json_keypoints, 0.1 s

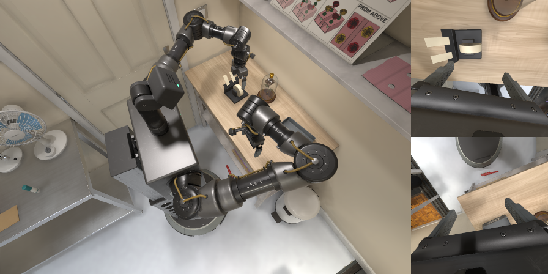R 378 -80 299, 0 0 -100, 0 100 0, 110. L 526 353 201, 0 0 -100, 0 -100 0, 110. Base. Camera 129 -412 1139, 8 46 -88, 93 -35 -10
{"right": {"points": [378.3, -80.1, 418.5, 378.2, -145.3, 298.6, 378.3, -15.3, 298.4]}, "left": {"points": [526.4, 353.0, 320.6, 526.4, 287.7, 200.8, 526.4, 417.7, 200.5]}, "base": [0.0, 0.0, 0.000]}

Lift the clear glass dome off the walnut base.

{"right": {"points": [378.2, -81.4, 418.4, 378.1, -146.4, 298.4, 378.2, -16.4, 298.4]}, "left": {"points": [527.3, 351.0, 321.4, 527.2, 285.9, 201.4, 527.2, 415.9, 201.4]}, "base": [0.2, 0.0, 0.072]}
